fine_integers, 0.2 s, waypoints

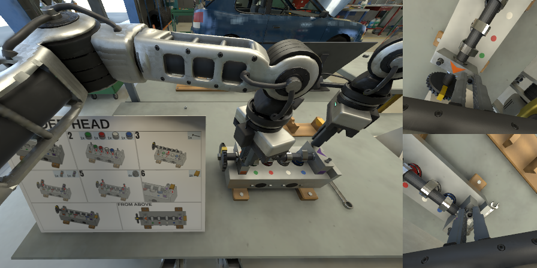R 361 -321 149, 0 0 -100, 83 -56 0, 12. L 302 -112 149, 0 -1 -100, -95 -33 0, 12. Base. Head 0 47. Camera 120 0 430, 68 0 -73, 0 -100 0
36083,-32122,14890,-27764,-14678,-39,1233,30200,-11232,14872,25543,-18217,87,1232,0,0,0,0,8200

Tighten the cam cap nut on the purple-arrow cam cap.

36062,-32120,14895,-27753,-14704,-32,29,30219,-11221,14880,25570,-18183,92,37,-12,2,0,1,8194
